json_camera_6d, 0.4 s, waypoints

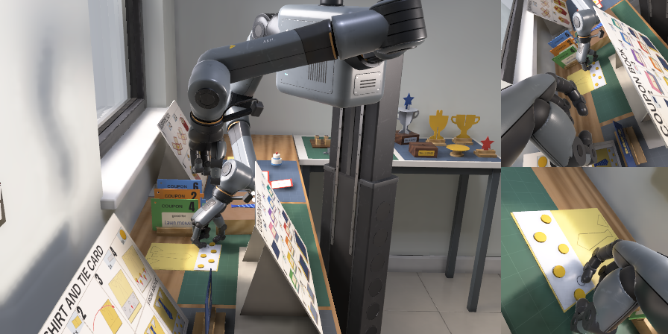R -120 226 1553, 5 93 36, -90 20 -40, 11, tips 18 26 108, 26 65 109, 6 44 74, -13 40 66. L -74 36 1085, 4 99 12, 23 11 -97, 10, tips 17 -28 107, 26 -65 109, 6 -44 74, -13 -40 67. Base. Camera 717, 1 -95 -32
{"right": {"position": [-0.120, 0.226, 1.553], "rotation": [0.440, 0.298, -0.847, -0.896, 0.201, -0.395], "gripper": 0.011, "thumb": [0.018, 0.026, 0.108], "index": [0.026, 0.065, 0.109], "middle": [0.006, 0.044, 0.074], "ring": [-0.013, 0.040, 0.066]}, "left": {"position": [-0.074, 0.036, 1.085], "rotation": [0.973, -0.062, 0.221, 0.227, 0.112, -0.967], "gripper": 0.010, "thumb": [0.017, -0.028, 0.107], "index": [0.026, -0.065, 0.109], "middle": [0.006, -0.044, 0.074], "ring": [-0.013, -0.040, 0.067]}, "base": [0.000, 0.000, 0.000]}

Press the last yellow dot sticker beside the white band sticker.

{"right": {"position": [-0.120, 0.226, 1.554], "rotation": [0.441, 0.298, -0.847, -0.896, 0.202, -0.395], "gripper": 0.010, "thumb": [0.018, 0.027, 0.108], "index": [0.026, 0.066, 0.109], "middle": [0.006, 0.044, 0.074], "ring": [-0.013, 0.040, 0.066]}, "left": {"position": [-0.074, 0.037, 1.085], "rotation": [0.973, -0.063, 0.221, 0.227, 0.112, -0.967], "gripper": 0.011, "thumb": [0.018, -0.027, 0.107], "index": [0.026, -0.066, 0.109], "middle": [0.006, -0.044, 0.074], "ring": [-0.013, -0.040, 0.067]}, "base": [0.000, 0.000, 0.000]}
